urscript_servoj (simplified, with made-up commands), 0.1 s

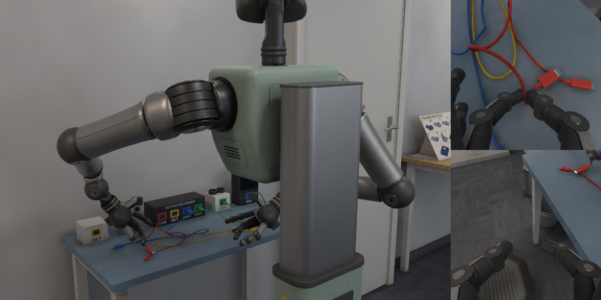R joints -33 24 0 128 -66 -18 103, 266 -59 856, 21 79 -57, 97 -26 0, 30, tips 0 -25 145, 23 103 129, 0 23 147, -23 102 129. L joints 69 35 -96 66 -61 27 82, 539 156 823, -20 -54 -81, -80 57 -18, 0, tips 0 8 146, 23 -78 145, 0 -7 148, -23 -80 145. Torso joints 798. Base. Camera -818 795 1423, 79 -58 -20, -59 -80 -1
right: servoj([-0.5677, 0.4270, -0.0046, 2.2325, -1.1593, -0.3119, 1.7930])
right: rq_move(194)
right: set_thumb([0.000, -0.025, 0.145])
right: set_index([0.023, 0.103, 0.129])
right: set_middle([0.000, 0.023, 0.147])
right: set_ring([-0.023, 0.102, 0.129])
left: servoj([1.2089, 0.6186, -1.6698, 1.1545, -1.0591, 0.4651, 1.4391])
left: rq_move(255)
left: set_thumb([0.000, 0.008, 0.146])
left: set_index([0.023, -0.078, 0.145])
left: set_middle([0.000, -0.007, 0.148])
left: set_ring([-0.023, -0.080, 0.145])
set_torso([0.798])
set_base([0.000, 0.000, 0.0000])

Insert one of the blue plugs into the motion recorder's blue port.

right: set_index([0.023, 0.102, 0.130])
right: set_middle([0.000, 0.023, 0.146])
right: set_ring([-0.023, 0.103, 0.129])
left: servoj([1.1918, 0.6041, -1.6758, 1.1292, -1.0451, 0.4638, 1.4275])
left: set_thumb([0.000, -0.003, 0.141])
left: set_middle([0.000, 0.010, 0.140])
